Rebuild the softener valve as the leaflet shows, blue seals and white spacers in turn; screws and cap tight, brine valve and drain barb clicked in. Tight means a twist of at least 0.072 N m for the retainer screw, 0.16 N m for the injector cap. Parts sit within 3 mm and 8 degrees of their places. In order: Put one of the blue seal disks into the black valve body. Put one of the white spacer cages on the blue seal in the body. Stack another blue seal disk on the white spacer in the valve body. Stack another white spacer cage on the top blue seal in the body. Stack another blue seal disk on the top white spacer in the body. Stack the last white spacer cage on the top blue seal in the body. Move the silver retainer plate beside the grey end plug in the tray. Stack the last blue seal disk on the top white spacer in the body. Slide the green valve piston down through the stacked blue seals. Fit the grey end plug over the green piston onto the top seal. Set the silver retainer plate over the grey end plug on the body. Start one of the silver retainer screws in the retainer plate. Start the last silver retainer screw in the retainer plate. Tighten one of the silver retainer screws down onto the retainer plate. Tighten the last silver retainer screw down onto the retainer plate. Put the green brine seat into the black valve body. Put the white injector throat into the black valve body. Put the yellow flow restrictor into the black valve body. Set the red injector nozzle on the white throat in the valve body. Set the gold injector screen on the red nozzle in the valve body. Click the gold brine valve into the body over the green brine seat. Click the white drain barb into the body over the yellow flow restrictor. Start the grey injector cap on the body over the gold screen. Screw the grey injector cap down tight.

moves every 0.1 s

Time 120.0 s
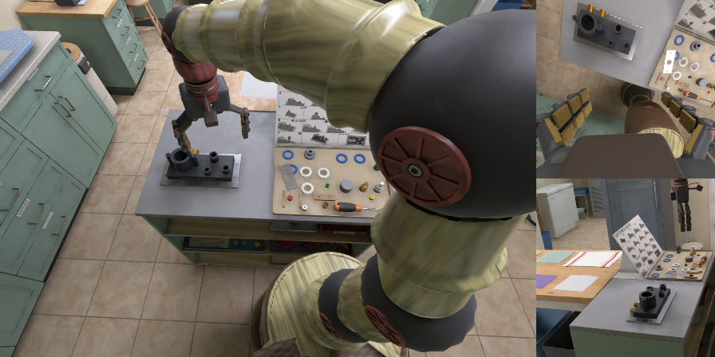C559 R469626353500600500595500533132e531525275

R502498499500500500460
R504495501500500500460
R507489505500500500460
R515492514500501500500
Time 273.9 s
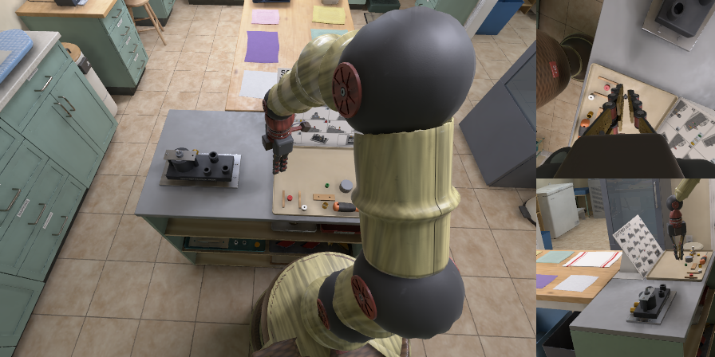C559 R506676370501600500454500589008e529536298

R439489513499450502500
R439490514499450501500
R439491514500451501500
R438492514500454502500
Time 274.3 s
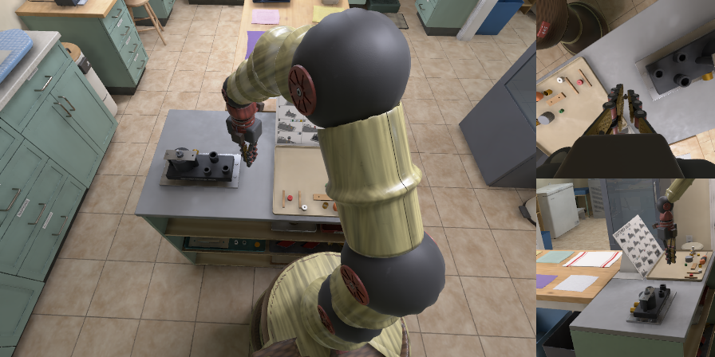C559 R481672376501600500408501540008e519539303

R438494514500456502500
R439495514500460502500
R439497514500464501500
R441499513500470501500
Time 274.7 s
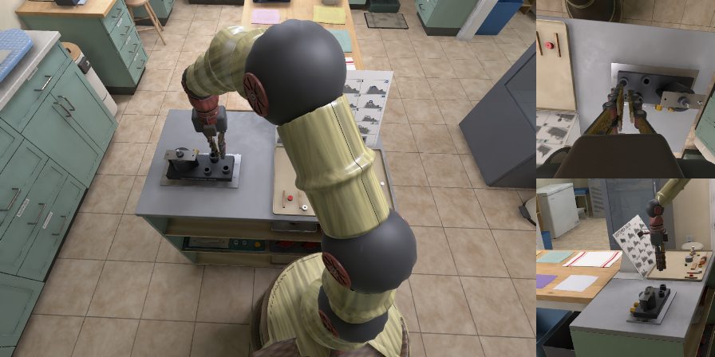C559 R460670380501600500400501491008e508545309

R444502512500476501500
R453505510500486502500
R463507508
R478510505
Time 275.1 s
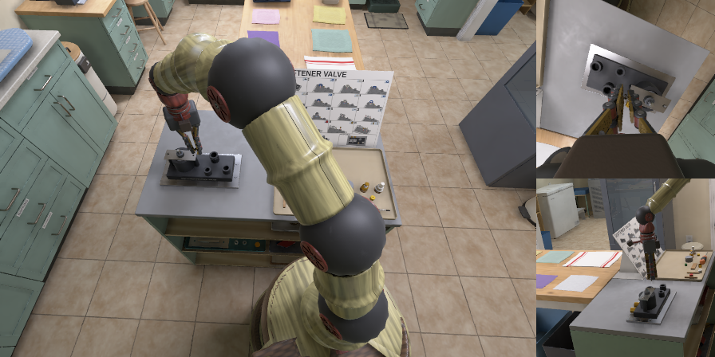C559 R439672385501600500407501464008e497553315

R489510503
R498507500
hold
R501499499
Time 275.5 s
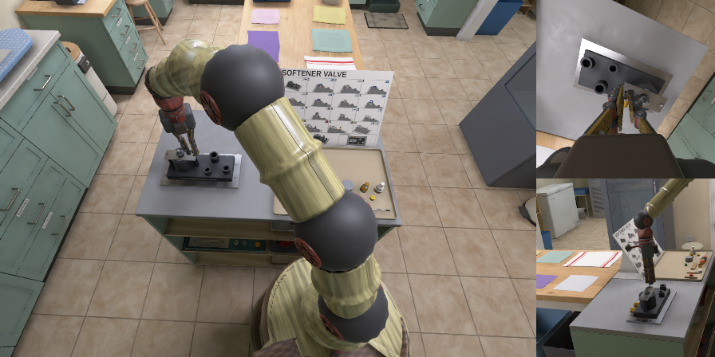C559 R434675386500600500407500464008e494555317

hold
R501499500
hold
hold
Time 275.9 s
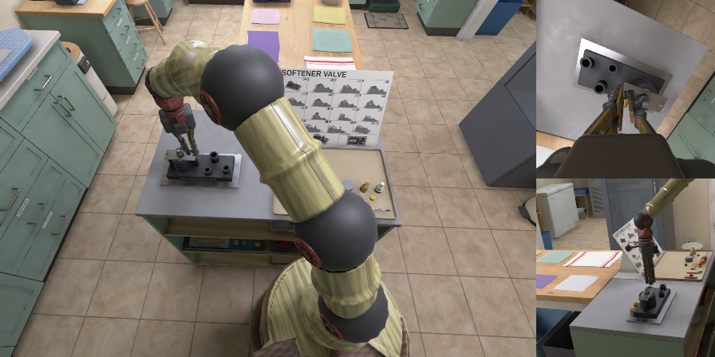C559 R434676386500600500407500464008e494555317

R503497499
hold
R503498500
hold
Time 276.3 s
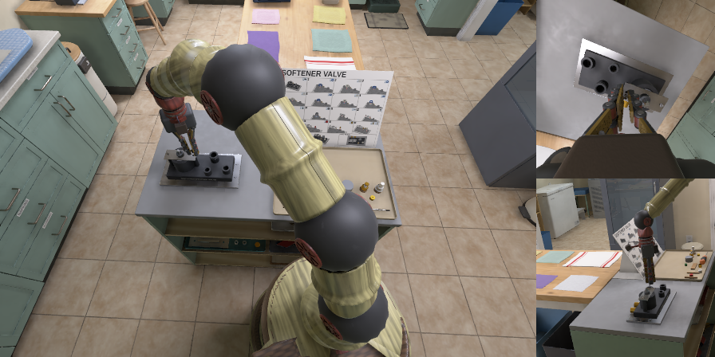C559 R434675386500600500407500464008e494555317

hold
R501498499
hold
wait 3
R501504499
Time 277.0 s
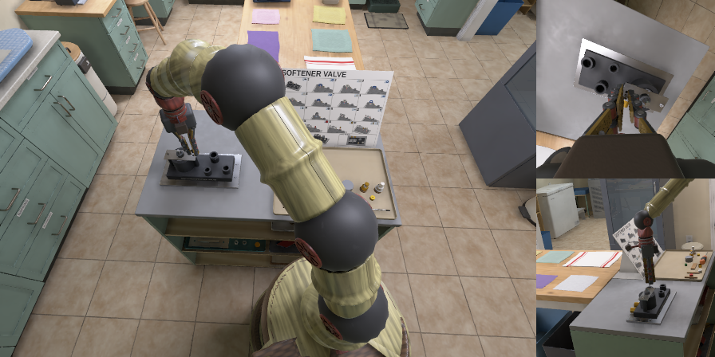C559 R434675386500600500407500464008e494555317

R500508498
R500508498
hold
hold
